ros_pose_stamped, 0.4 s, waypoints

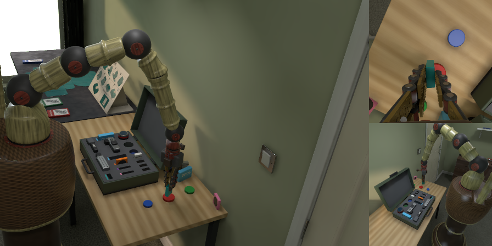R 565 -247 112, 1 0 -100, -45 89 -1, 15. Base. Camera -272 -1371 1209, 54 69 -48, 82 -57 10
pose: {position: {x: 0.5654, y: -0.2467, z: 0.1117}, orientation: {x: -0.232, y: 0.973, z: -0.003, w: 0.004}}
gripper: {position: 0.0152}
base: {forward: 0.0000, left: 0.0000, turn_left: 0.000}

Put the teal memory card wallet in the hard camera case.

pose: {position: {x: 0.4863, y: -0.1526, z: 0.1330}, orientation: {x: -0.450, y: 0.893, z: 0.001, w: 0.000}}
gripper: {position: 0.0086}
base: {forward: 0.0000, left: 0.0002, turn_left: 0.000}
